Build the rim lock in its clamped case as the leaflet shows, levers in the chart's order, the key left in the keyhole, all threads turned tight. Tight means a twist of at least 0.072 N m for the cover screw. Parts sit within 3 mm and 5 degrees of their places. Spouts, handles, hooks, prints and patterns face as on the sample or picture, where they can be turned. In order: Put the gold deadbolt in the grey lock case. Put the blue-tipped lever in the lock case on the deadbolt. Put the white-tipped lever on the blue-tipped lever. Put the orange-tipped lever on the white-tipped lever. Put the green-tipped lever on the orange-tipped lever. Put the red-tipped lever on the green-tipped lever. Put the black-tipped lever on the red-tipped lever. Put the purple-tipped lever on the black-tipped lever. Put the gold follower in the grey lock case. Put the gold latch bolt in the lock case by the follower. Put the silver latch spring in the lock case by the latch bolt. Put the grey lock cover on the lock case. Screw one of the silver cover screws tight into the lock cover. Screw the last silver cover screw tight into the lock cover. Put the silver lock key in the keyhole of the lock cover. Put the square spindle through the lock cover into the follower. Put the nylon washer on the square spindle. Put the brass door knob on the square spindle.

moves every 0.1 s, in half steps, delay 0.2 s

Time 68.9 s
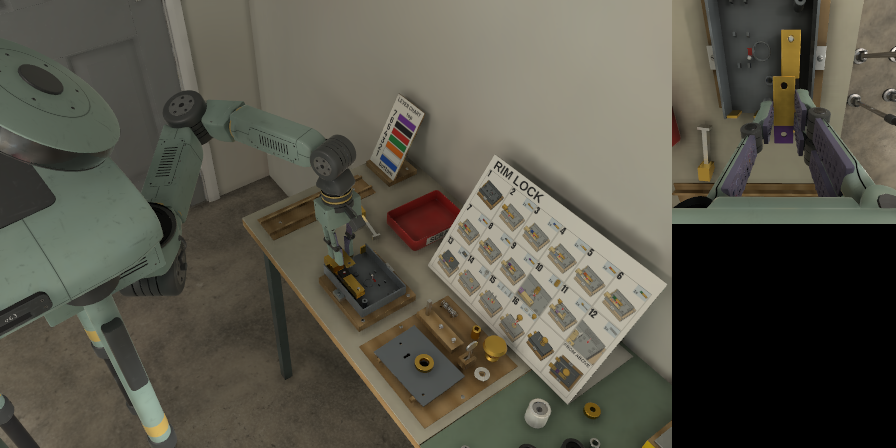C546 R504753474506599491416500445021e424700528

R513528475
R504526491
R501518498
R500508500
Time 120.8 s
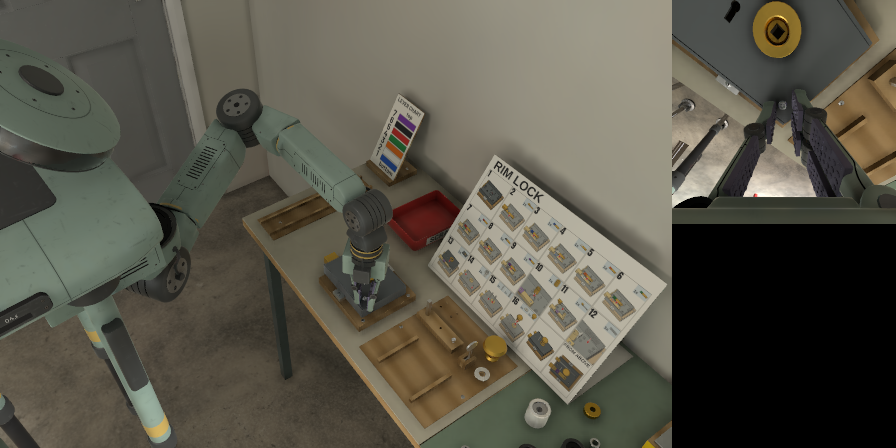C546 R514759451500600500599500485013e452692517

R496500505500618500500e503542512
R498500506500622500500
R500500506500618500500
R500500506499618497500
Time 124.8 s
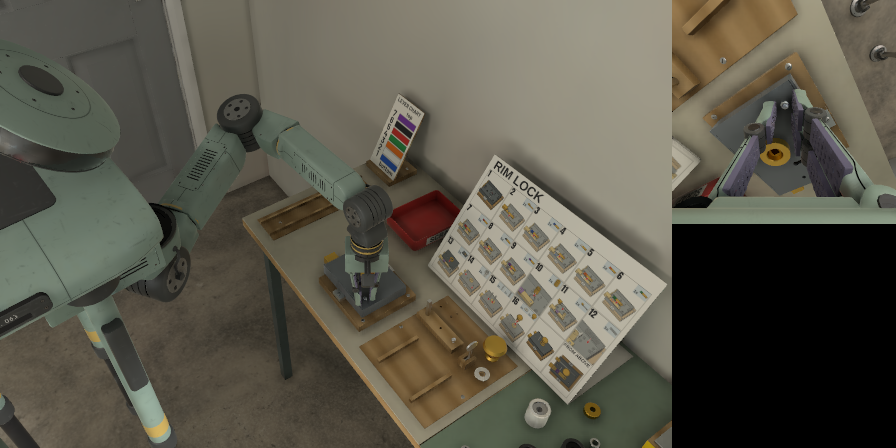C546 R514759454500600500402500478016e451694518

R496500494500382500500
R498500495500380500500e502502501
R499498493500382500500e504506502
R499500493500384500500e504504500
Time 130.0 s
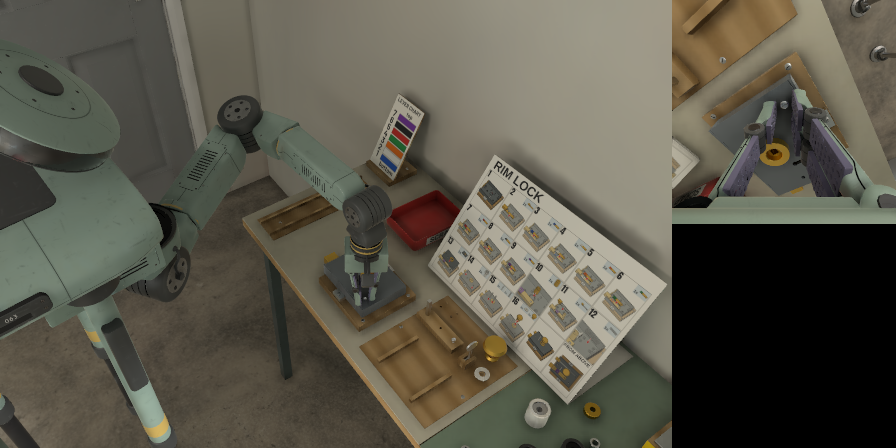C546 R514759454500600501403500477016e451696519

R495500496500380500500e497500501
R498500495500380500500e502504501
R499500493500380500500e506510500
R499500493500384500500
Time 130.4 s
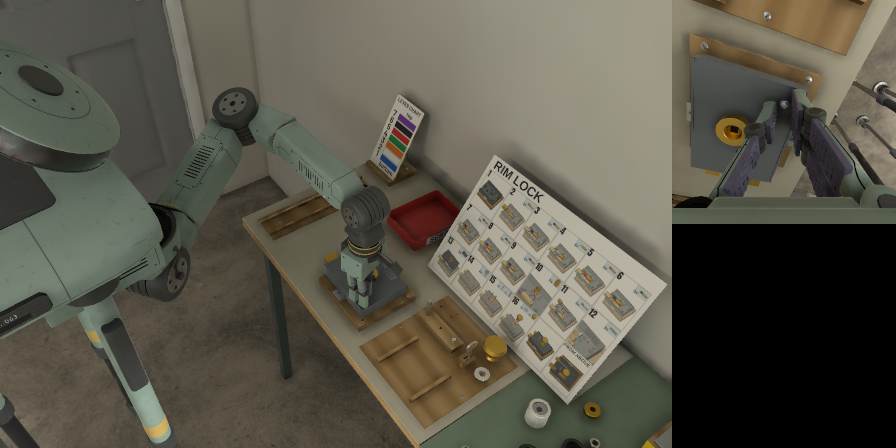C546 R513759454500600500457500410016e450693518

R500500494500382500500e504504500
R502498494500380500500
R504500495499382502500e507504499
R504500495499382502500e507506499
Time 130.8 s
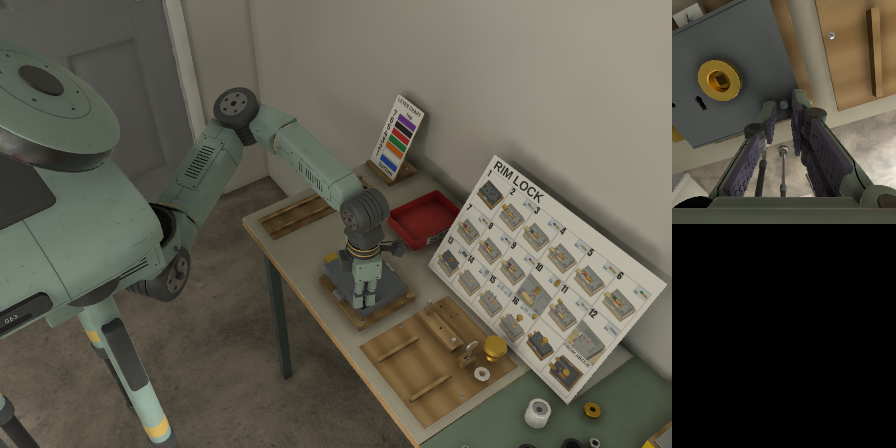C546 R513759452500600500543500410016e451693517

R506502496500382500500e504494495
R505502498500400500492e504506500
R501500498500482500500
R497502501500570500500e507538509
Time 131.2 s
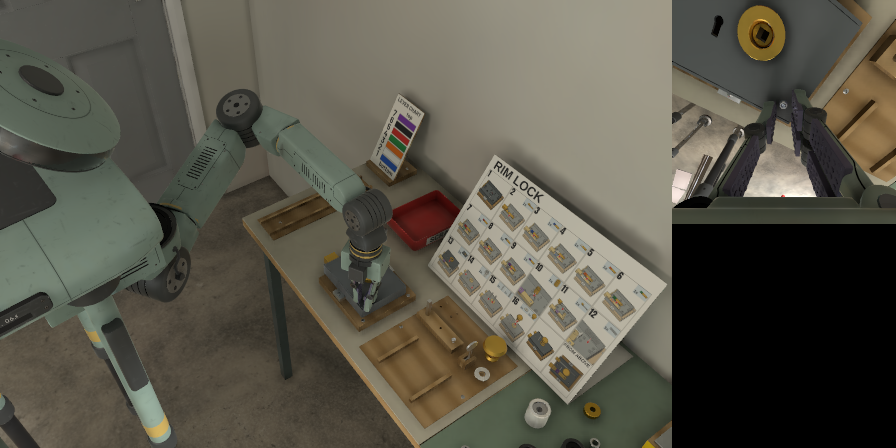C546 R514759451500600500597500476016e452694517

R497500503501612498500
R496500505501622498497
R498500506498622499500
R500500506498618499500
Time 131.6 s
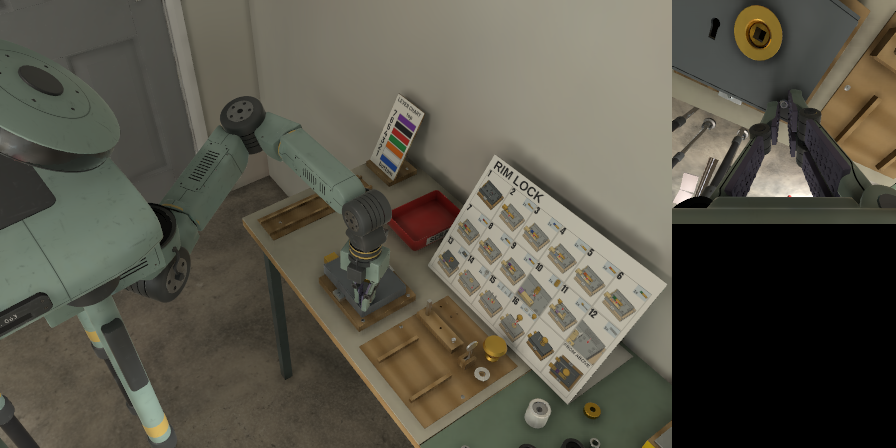C546 R513759451500600500574500433008e453701519

R501500507501620498500
R501500507501620498500e505536504
R504500506500620500500
R506500507498620499500
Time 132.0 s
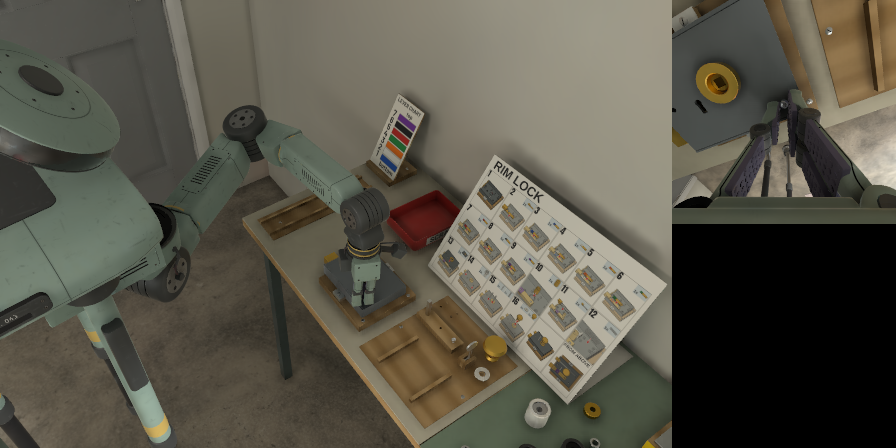C546 R513759453500600500495500400007e454708520

R507500505499622497500e499510502
R507500503499620497500e495490502
R508500501501620498500
R508500501501620498500
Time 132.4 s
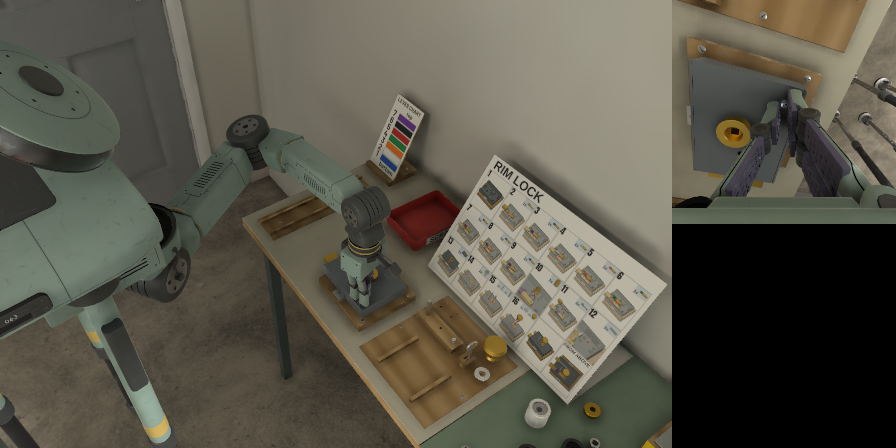C546 R513759454500600500418500442007e454711521

R509500499498620499500e503496497
R508500497498622499500e501488498
R506500496499620497500
R506500496501620498500
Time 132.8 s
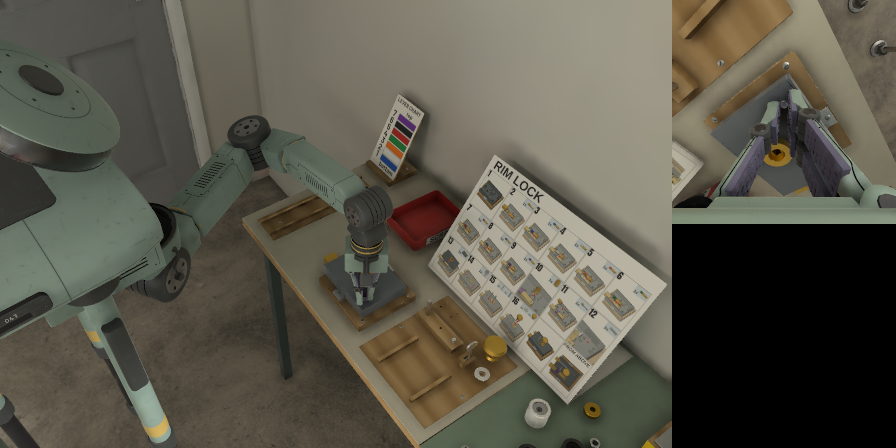C546 R515759454500600500404500527007e455711520

R505500493501620498500e506498496
R503500493498620499500e501488498
R503500493498618499500
R500500494500620500500
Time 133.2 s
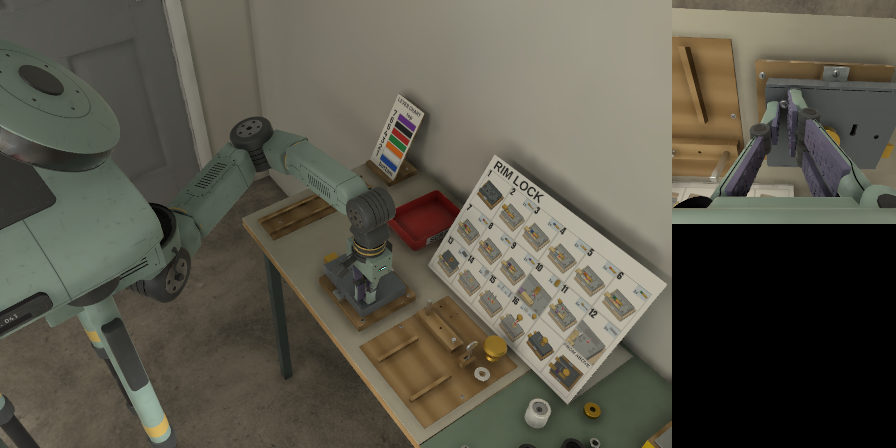C546 R516759453500600500461500592007e456711520

R499500493501620498500
R498500495499610497500
R499500497498570499500
R500500500500526500500
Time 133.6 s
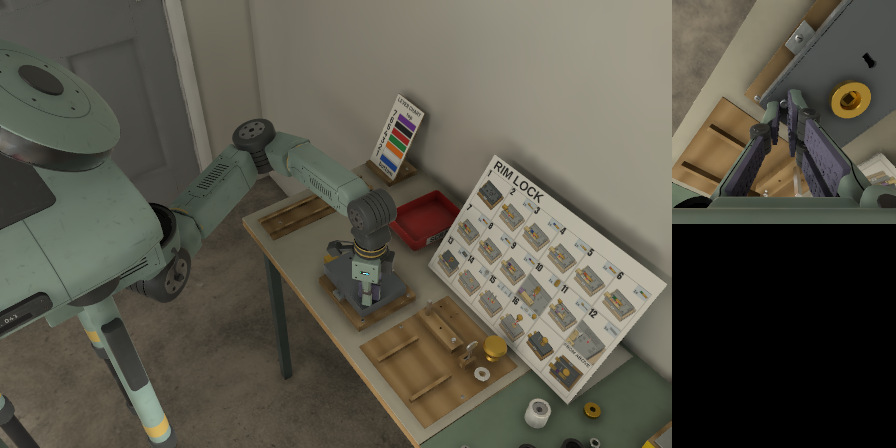C546 R516759452500600500548500588007e458715519

R500500500
hold
R502500501500490500508
R501498503500450500500
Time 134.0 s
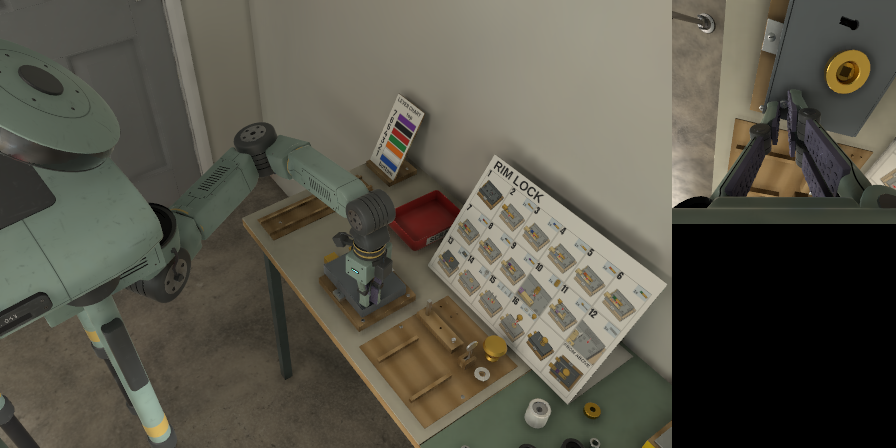C546 R516759452500600500565500576007e458716519

R502498505500408500500
R502498505500388500500
R501498507499386502500
R500498506499384502500
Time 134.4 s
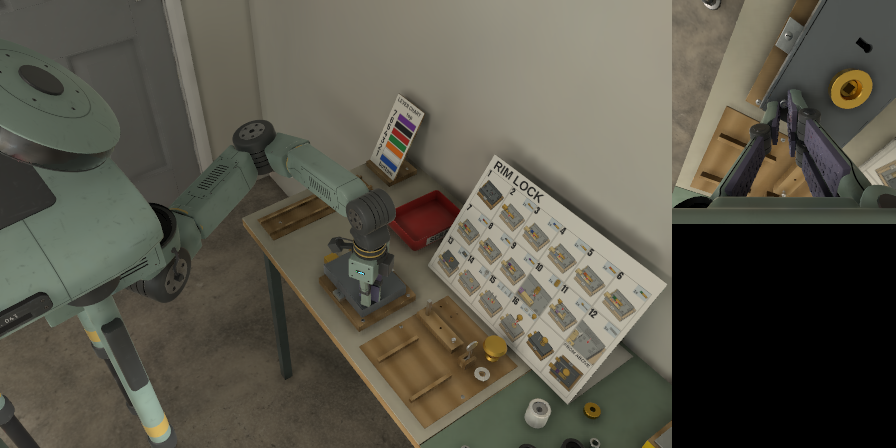C546 R516759452500600500524500597007e457712520

R498500506500384500500
R497500503500386500500
R496500505499386502500
R494500504499384502500
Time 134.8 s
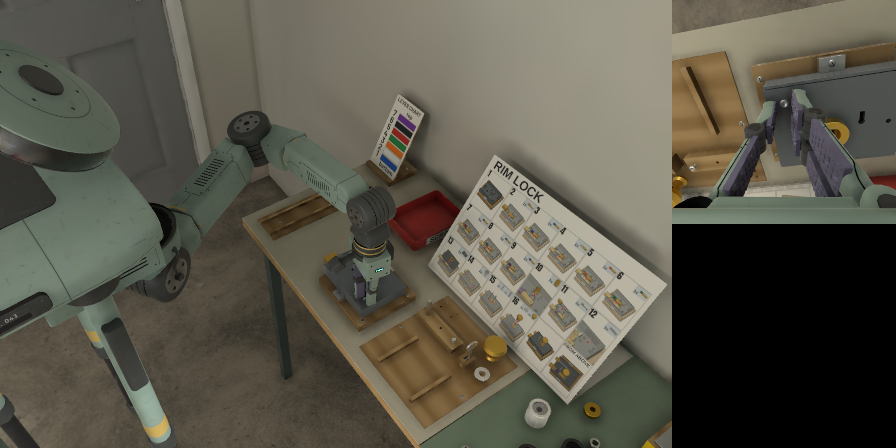C546 R516759454501600500441500581016e454706520

R495500502500386500500
R496498500500384500500e490474498
R494500500499386502500
R494500500499388502500
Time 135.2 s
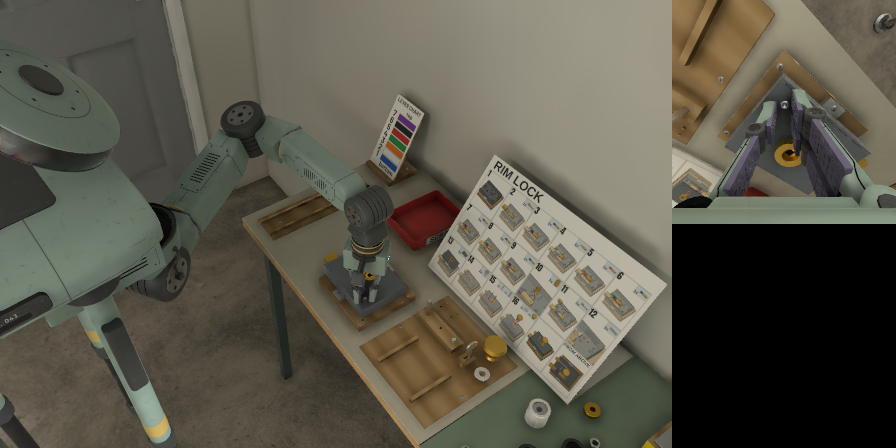C546 R515759454501600500400501506016e452700520

R494500498500384500500
R495500496502384501500e495468491
R495500496499386502500e501496498
R499500493500386500500e501496498
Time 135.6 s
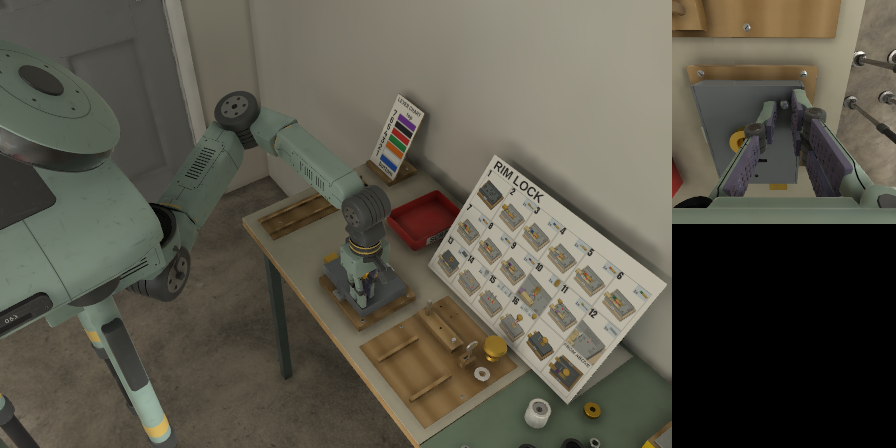C546 R513759454500600500431500428016e450693518

R499500493500384500500e504506500
R499498493500386500500e503500499
R502500494500386500500e504502500
R504500495499386502500e507504499
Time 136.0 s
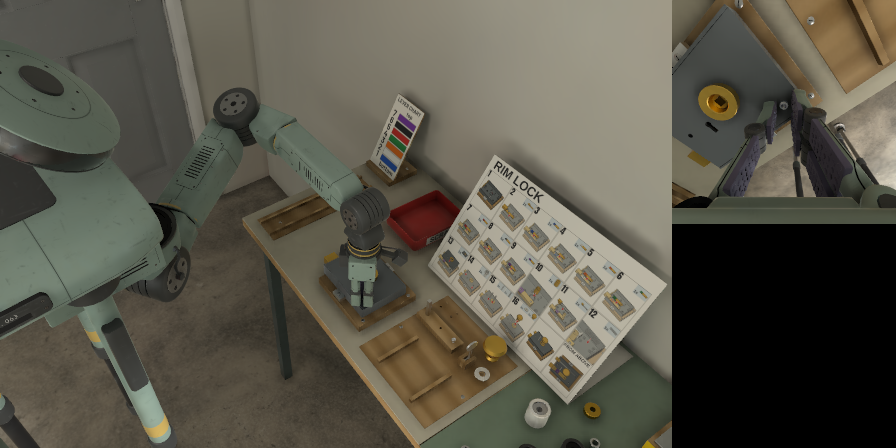C546 R513759452500600500511500401016e451693518

R504500495499386502500e503498499
R503500497500386500500e505504498
R505500498500386500500
R505500498500386500500e500474489
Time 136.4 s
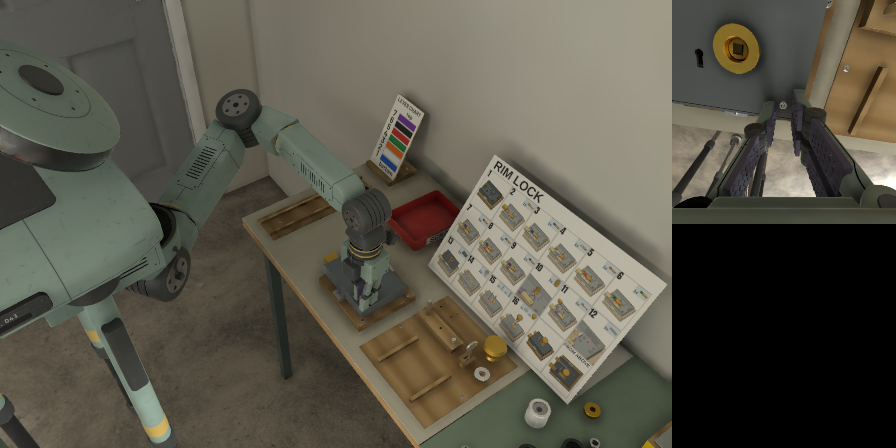C546 R514759452500600500583500444016e452694517

R505500498500392500484
R504502500500434500500
R502502501
hold
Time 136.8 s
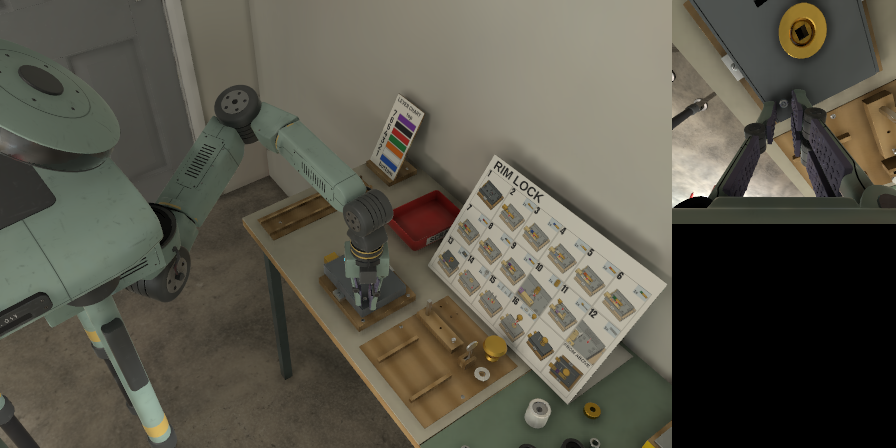C546 R515759451500600500598500520014e452688515

R502500501500500500500
hold
hold
hold
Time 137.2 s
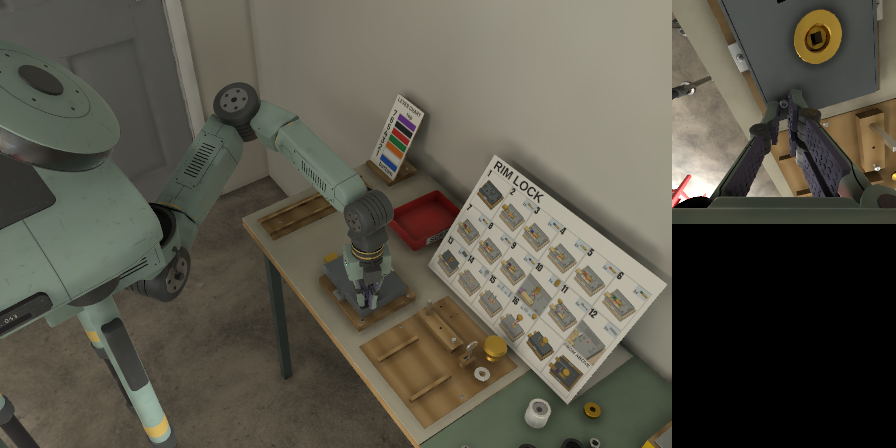C546 R515759451500600500597500524008e452688515

hold
hold
R498500499500548500500
R496500500500596500500
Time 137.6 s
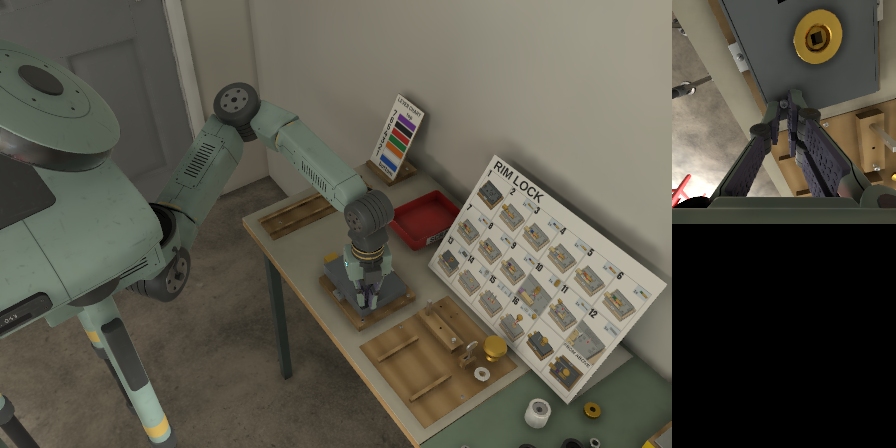C546 R515759451500600500597500524007e452688515

R495500502498612499500
R497500503498614499500
R496500505501612498500e503542512
R498500506501616498500
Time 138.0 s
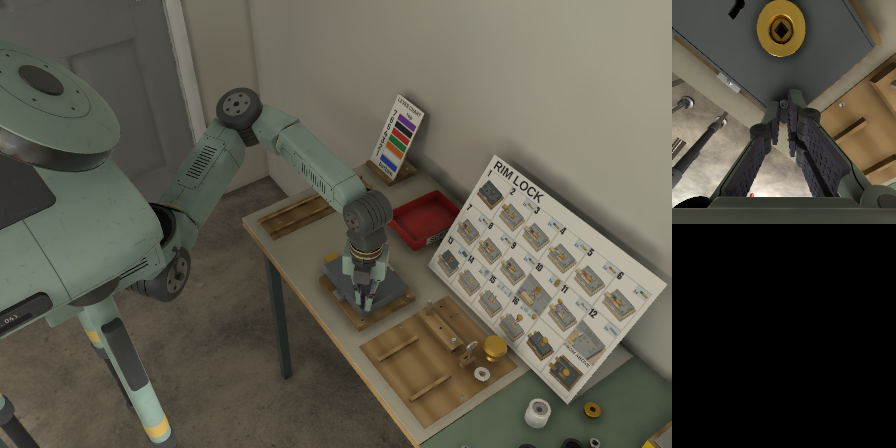C546 R514759451499600500591500459007e452695518

R500500506500614500500
R500500506498612499500
R501500507499612497500
R502500505501614498500
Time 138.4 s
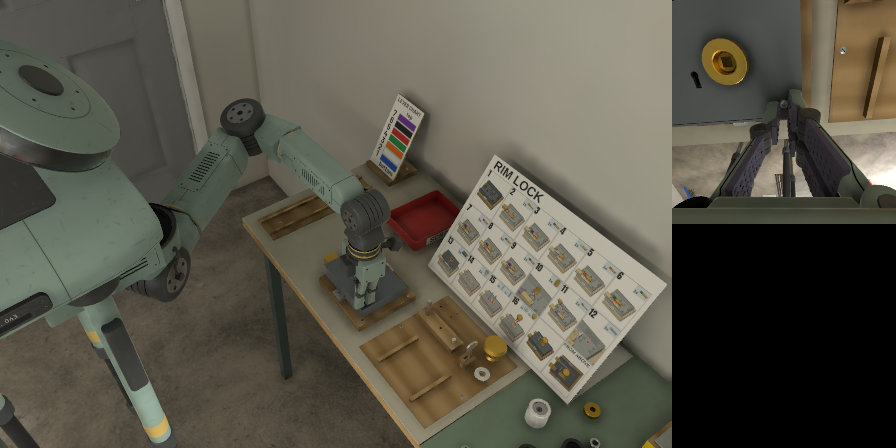C546 R513760452499600500528500404007e453703520

R504500506501614498500
R505500504500616500500
R507500505498616499500e509532499
R507500503498612499500e506532502
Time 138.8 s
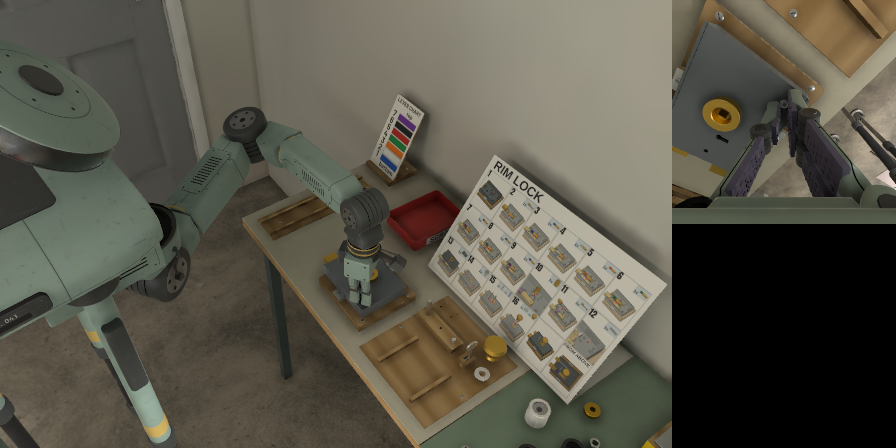C546 R513760454500600501446500416007e454709521

R508500501499612497500e501496498
R506500500499614497500e498490499
R507500499499614497500
R507500499500614500500
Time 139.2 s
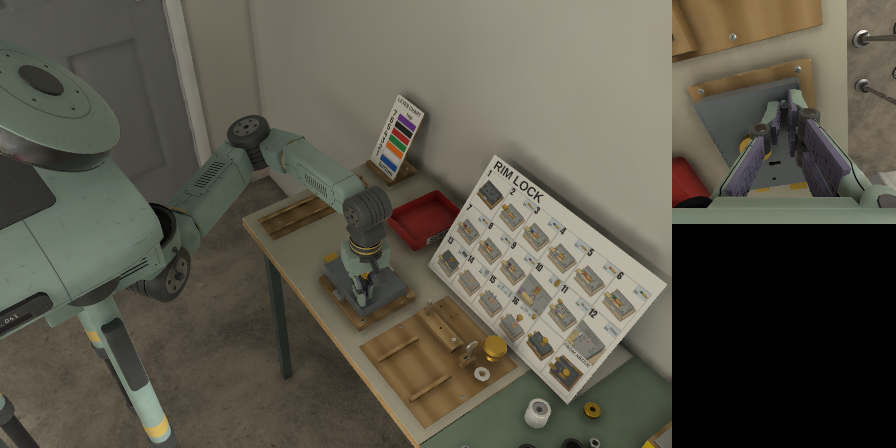C546 R514760454500600500401500486007e454711521

R506500496500612500500e503490497
R506500496499612497500
R504500495499614497500
R502500494500612500500
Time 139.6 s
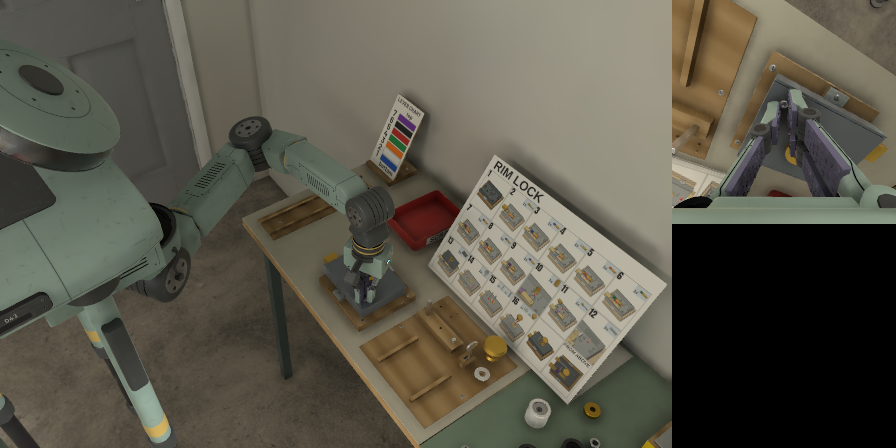C546 R516760454500600500425500566007e455711520

R500500494500612500500e503492497
R500500494498612499500e499480497
R499500493498614499500
R498500495500606500500
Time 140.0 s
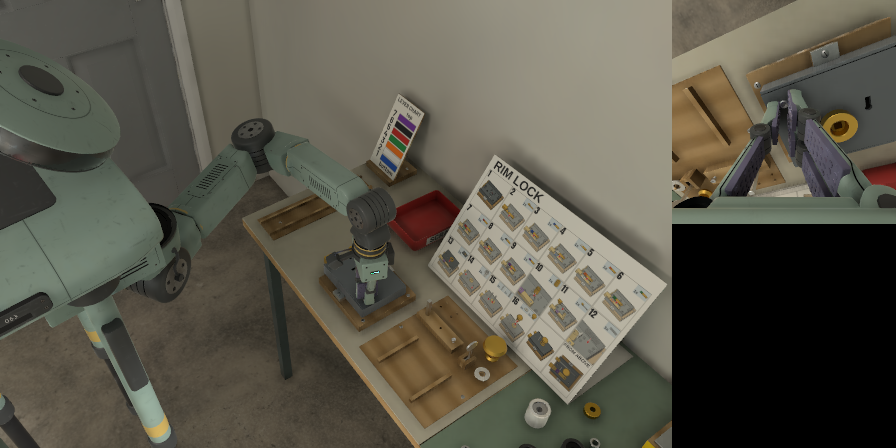C546 R516760453500600500500500600007e456711520

R499500497500566500500
R501500498500524500500
hold
hold
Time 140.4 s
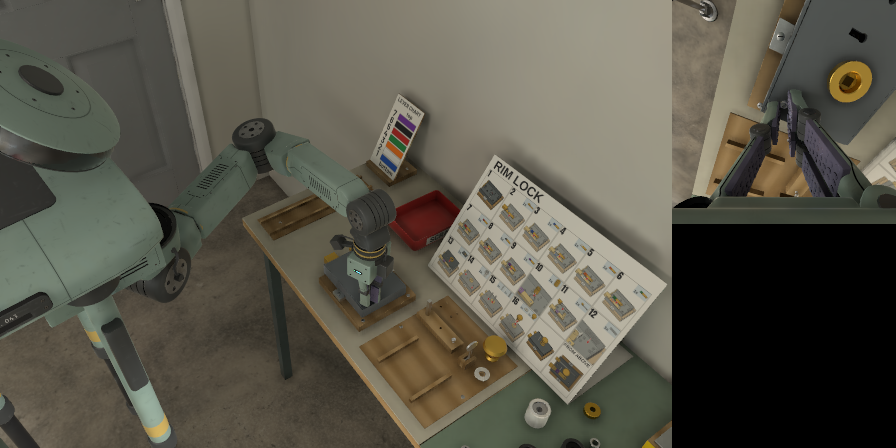C546 R516760452500600500557500582007e457713519

R500500500500500500510
R500500500500500500509
hold
hold
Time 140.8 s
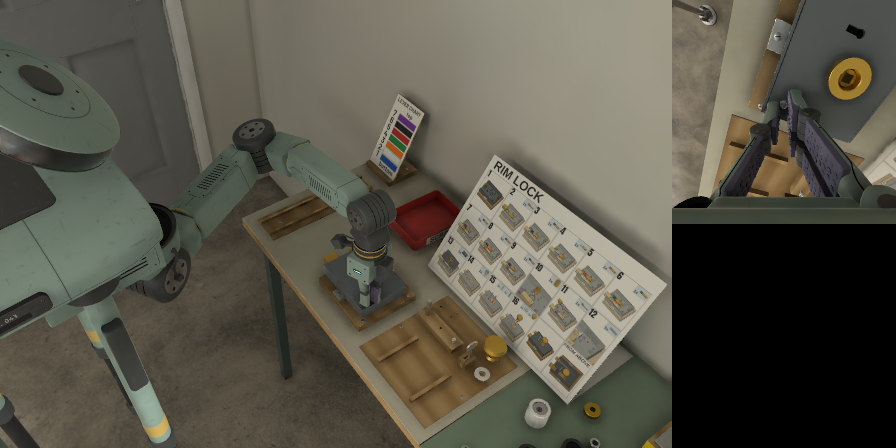C546 R516759452500600500558500582012e458713519

R500496500
R500488500
R504474500500492500500
R512462497500478500500
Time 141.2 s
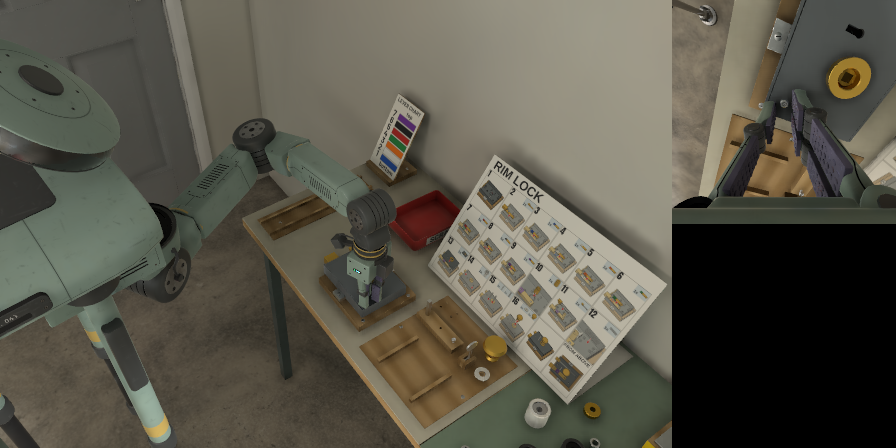C546 R516758452500600500557500582016e458713519

R522470490500456500500
R533488484500432500500
R543500479500412500500
R551506476500396500500
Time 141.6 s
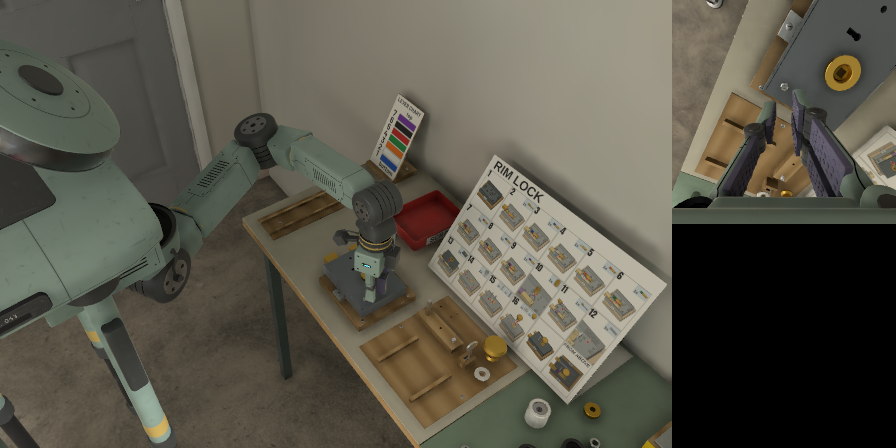C546 R520753450500600500528500596016e461707516

R554506475500388500500
R554506475500386500500
R554506475501386498500
R554506475501386498500
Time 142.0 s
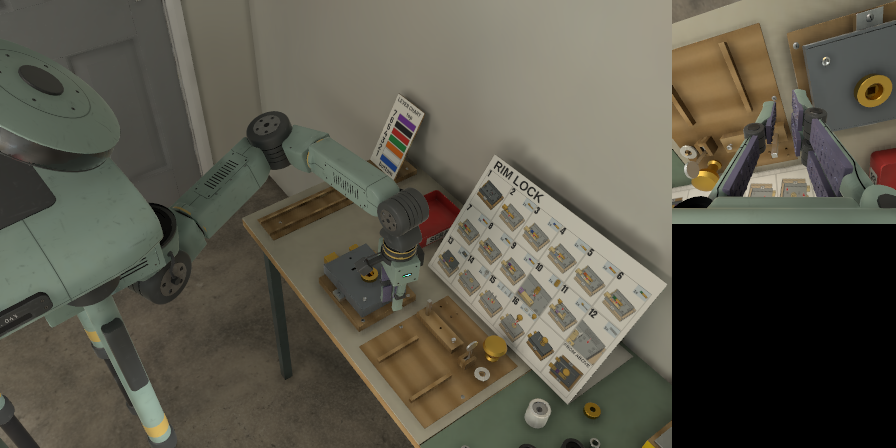C546 R532754444499600500448500586016e469701509

R557506474500384500500
R557506474500384500500
R554506475501386498500
R551504476501392498500
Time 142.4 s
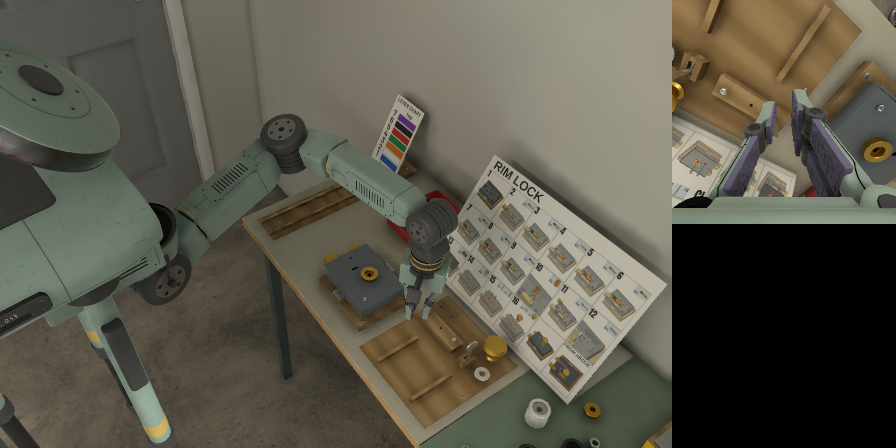C546 R544755439499600500401499516016e478697499

R549504477500400500500
R541504480500414500500
R532510485501432498500
R522522490501450498500
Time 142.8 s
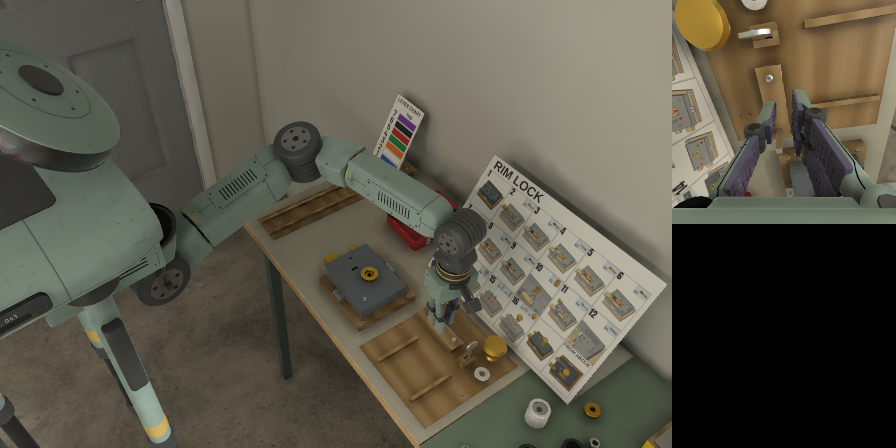C546 R555756434499600500416499445016e484695490

R513526495501472498500
R505522498498488499500
R501512498
hold
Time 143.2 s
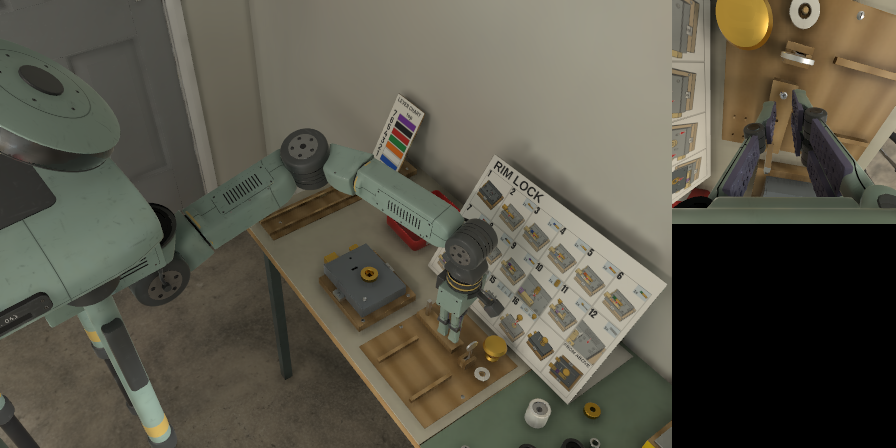C546 R558761432500600500433500426016e486697487

hold
hold
R501506503
R501512503503500499500
R500518500
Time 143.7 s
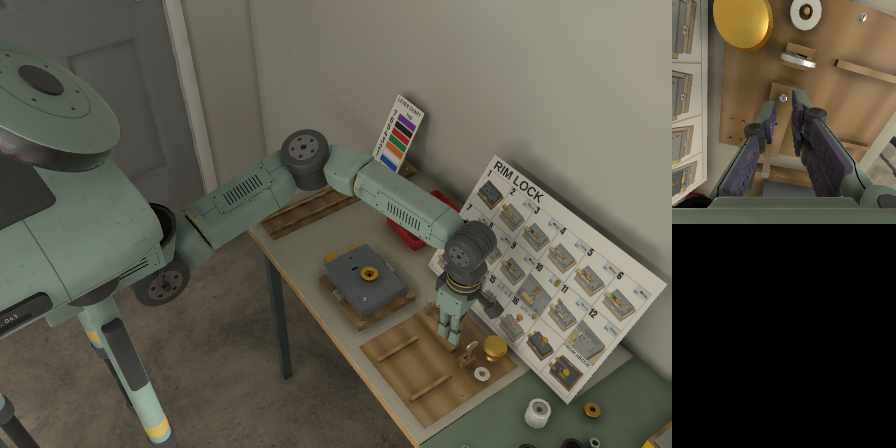C546 R558762433500600500433500426016e486697488

R498520499
R500518500
R500512500
hold
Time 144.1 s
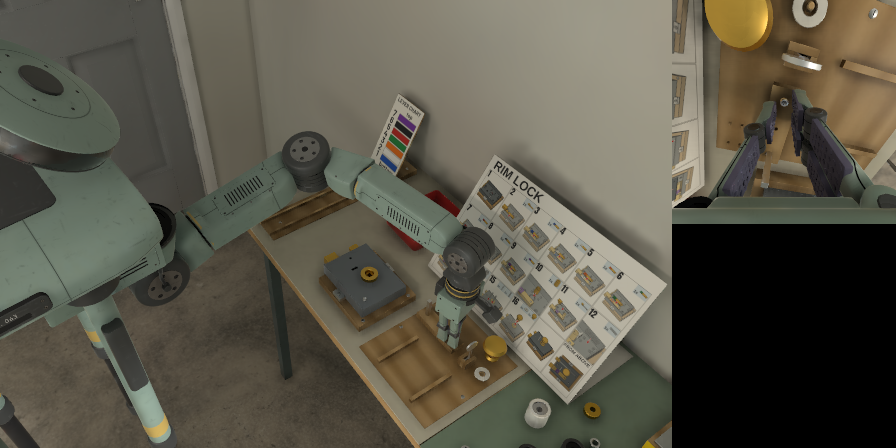C546 R558766433500600501433501426016e487699488

hold
R500500500500500500491
hold
hold
hold
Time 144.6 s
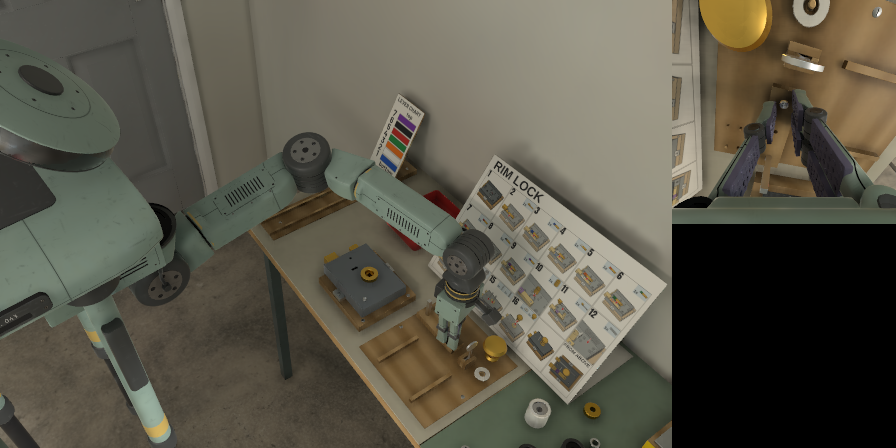C546 R558766433500600501433501426015e487699488

hold
hold
R500492500
R500480500
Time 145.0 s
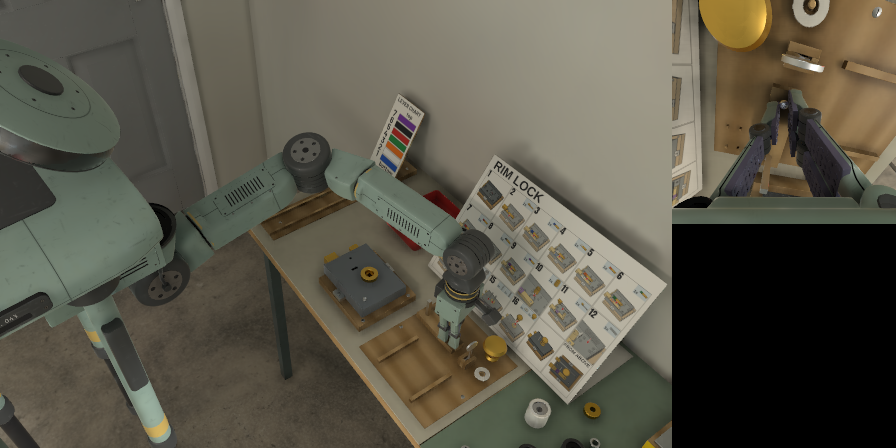C546 R558766433500600501433501426008e487699488

R500460500
R498444504500494500500
R485436515500474500500
R470440529500450500500e470476529
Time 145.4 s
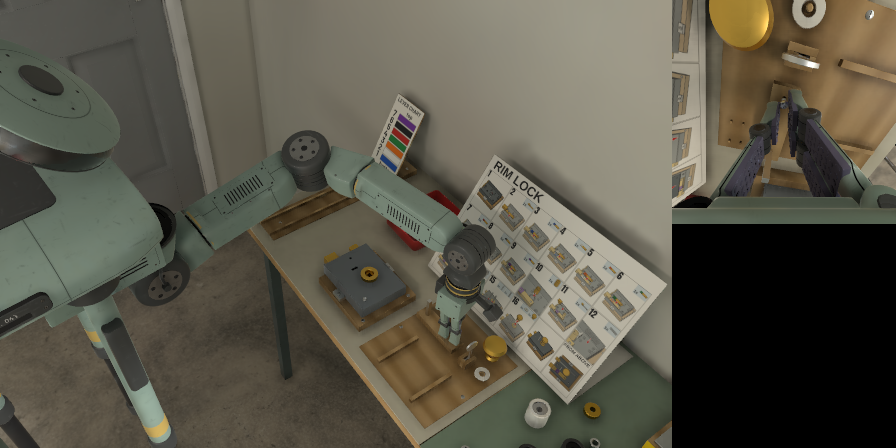C546 R558760433500600501433501426008e486695487

R456462542499426502500e463492545
R448488552499408502500e453492554
R440496559499396502500e446498562
R438496560499390502500e439500561
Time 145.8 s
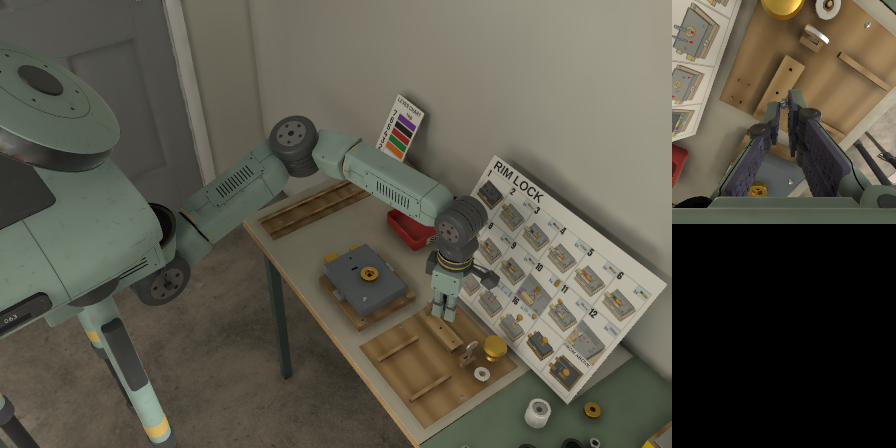C546 R551750440500600500472500404008e477691497

R436496564499386502500e436504560
R437496562501386503500e433496552
R437496562500388504500e433504550
R435496562498388504500e426500547
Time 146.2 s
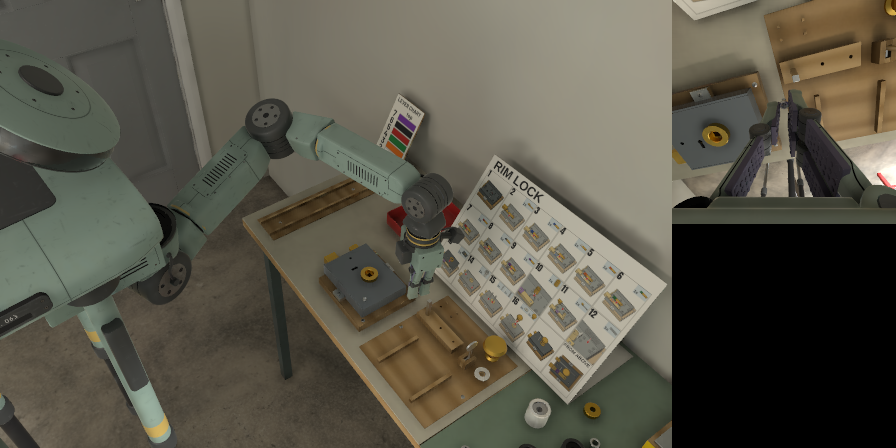C546 R537749453500600500553500415008e463691510

R435498562499386502500e422504545
R438496560501388503500e424502537
R440496559499392502500e421488527
R444498557499398502500e419474518
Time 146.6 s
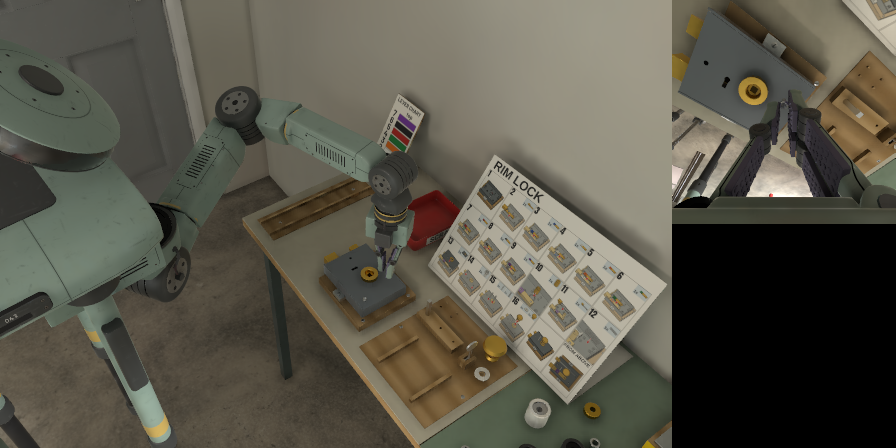C546 R522748467500600499599500483008e446691519

R452506547498414504500e433476509
R460518539500430504500e445484507
R474530526501454503500
R488536512500478500500
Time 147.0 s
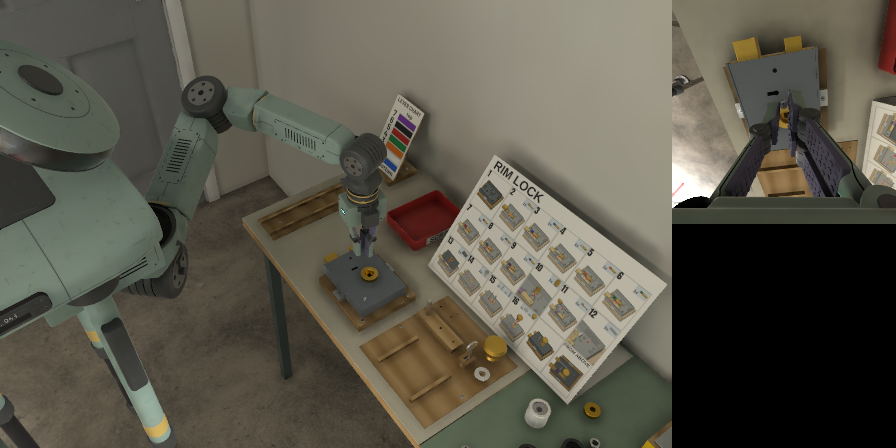C546 R511749478500600499585501553008e430687522

R496530505500492500500
R499518502500498500500
R500508500
hold
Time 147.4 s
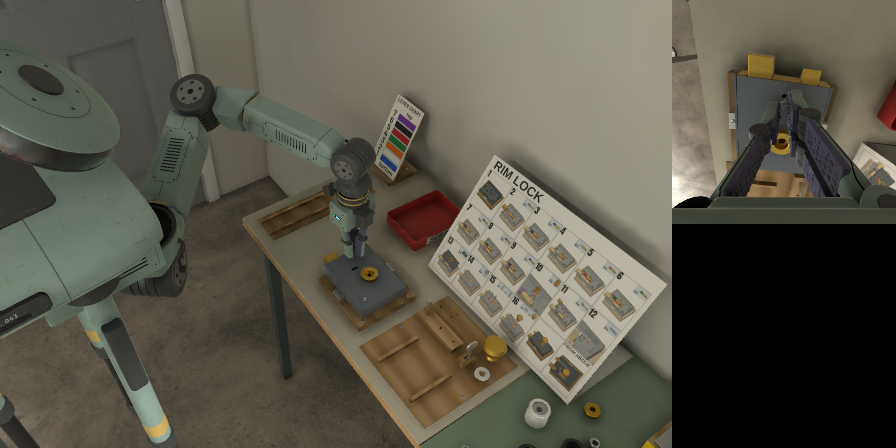C546 R508755481500600499576501565008e428688523

hold
hold
R501502498
R501504498502500501500
R500506500
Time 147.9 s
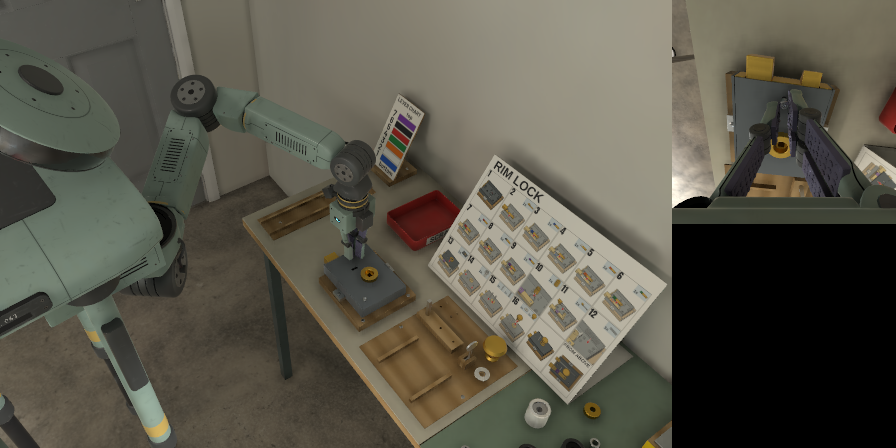C546 R508756481500600499576501566008e428688523

R500508500
R500510500
R500510500
R500508500
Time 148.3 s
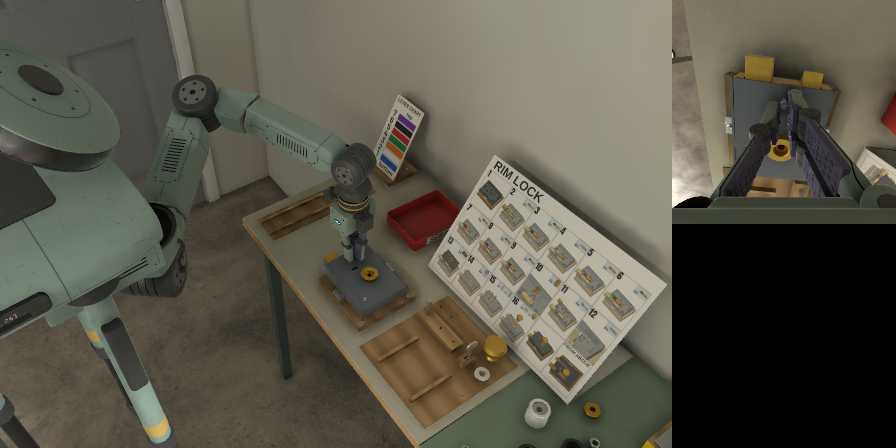C546 R508758481499600499575501566008e429689523

R500508500
hold
R500502500
hold
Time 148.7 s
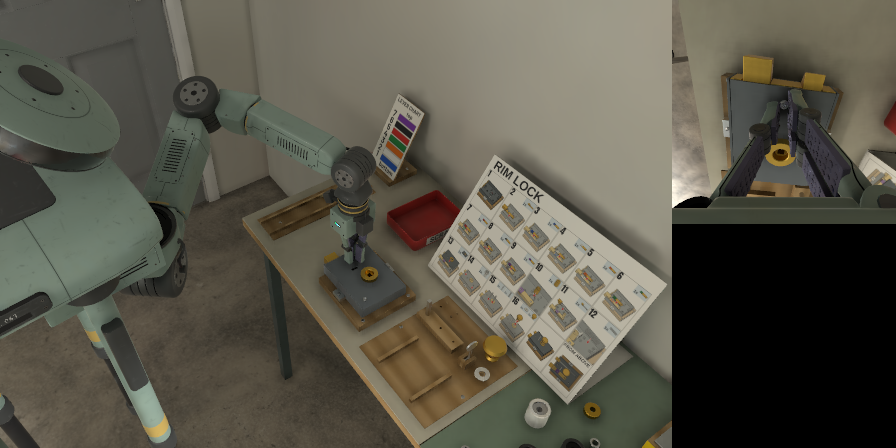C546 R508759481499600499576501566008e429689524

hold
R498500499501550498500
R496500498501600498500
R494500498501618498500e501542513
R496500500501616498500
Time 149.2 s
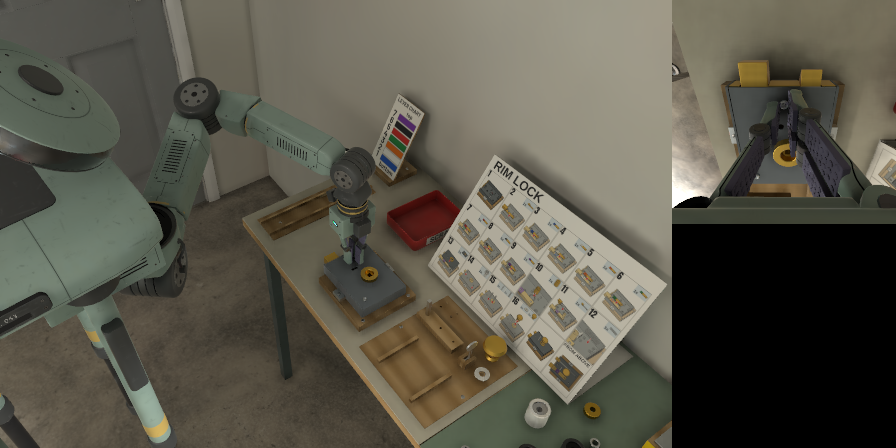C546 R508759481500600500594500534008e429692525

R495500502500618500500
R497500503500618500500
R496500505501618498500
R498500506499618497500
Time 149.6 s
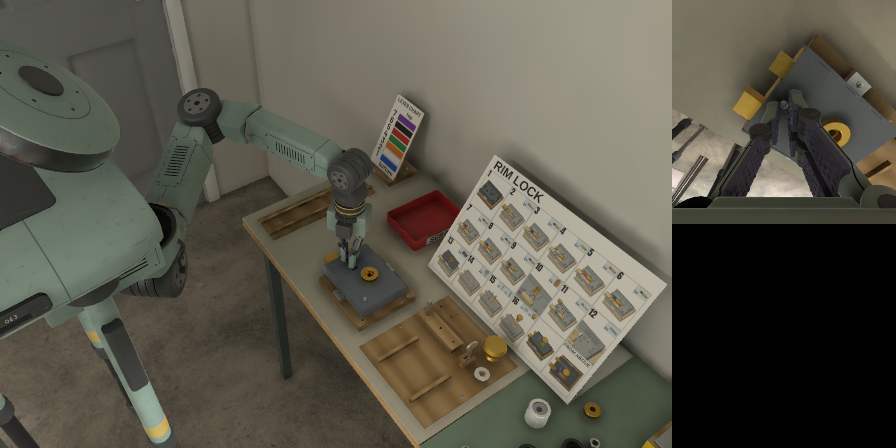C546 R506759481499600500585501448008e429700527

R500500506500618500500e501538509
R500502506500620500500
R501502507501618498500
R503502508499618497500
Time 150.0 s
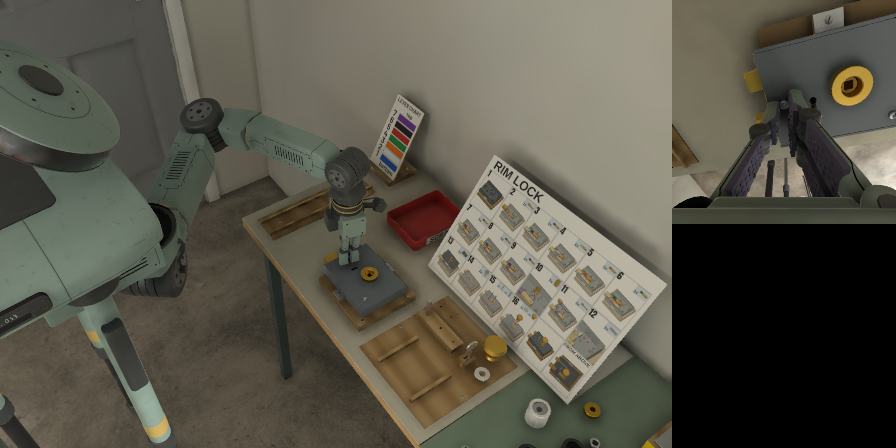C546 R505759482500600500513500401008e429708529

R504502506498618499500
R505502504500616500500e503498499
R507502503501616498500e501488498
R507502503501618498500e504506500
